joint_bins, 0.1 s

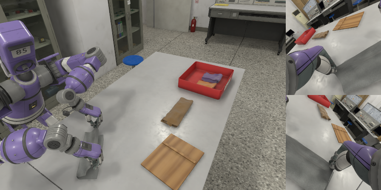R joints 122 35 -77 76 85 -65 -2, 663 -108 861, -3 -3 -100, 74 67 -4, 0, tips 15 38 125, 22 50 125, 4 48 125, -13 47 121. L joints 148 20 -108 110 79 -96 129, 516 54 862, -3 -3 -100, -74 -68 4, 0, tips 13 -40 125, 17 -54 126, 5 -51 126, -12 -47 121. Torso joints 262. Base. Camera 1104 -385 1543, -44 68 -59, 85 52 -4

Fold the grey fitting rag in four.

128 131 131 131 130 128 128 0 128 128 128 128 128 128 128 128 128 128 128 128 130 128 130 128 131 126 127 0 128 128 128 128 128 128 128 128 128 128 128 128 128 128 128 128
